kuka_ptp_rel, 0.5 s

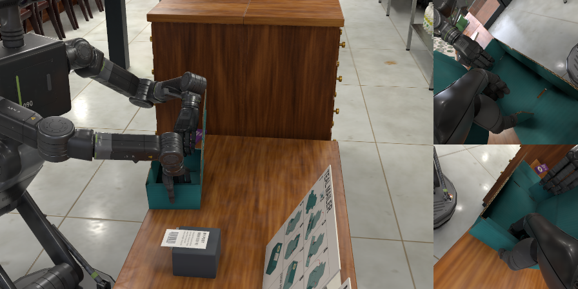R joints 77 -6 -85 37 106 -76 -86, 513 87 37, 10 -8 -99, -53 84 -12, 4, tips 15 39 122, 20 57 124, 4 58 123, -12 58 121, -28 58 109. L joints 20 49 -6 106 83 -88 -53, 408 299 88, 7 1 -100, -27 96 -1, 41, tips 15 -18 124, 21 -74 125, 4 -74 125, -13 -75 122, -27 -77 109. Torso joints 296. Base. Camera 1431 -1105 929, -48 76 -43, 84 54 0

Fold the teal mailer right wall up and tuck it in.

R: PTP_REL {A1 -1.27, A2 6.07, A3 3.82, A4 7.36, A5 2.63, A6 0.91, A7 -0.34}
R: GRIP(0.1)
R: SET_ring({ring_x -0.2, ring_y -1.1, ring_z -0.4})
L: PTP_REL {A1 -1.82, A2 2.17, A3 4.21, A4 5.13, A5 2.08, A6 -0.33, A7 11.52}
L: GRIP(49.0)
L: SET_thumb({thumb_x 0.4, thumb_y 4.5, thumb_z 0.1})
L: SET_index({index_x 0.1, index_y -6.2, index_z 0.1})
L: SET_middle({middle_x 0.0, middle_y -4.3, middle_z 0.1})
L: SET_ring({ring_x 0.0, ring_y -5.4, ring_z 0.0})
L: SET_little({little_x 0.1, little_y -4.8, little_z 0.1})
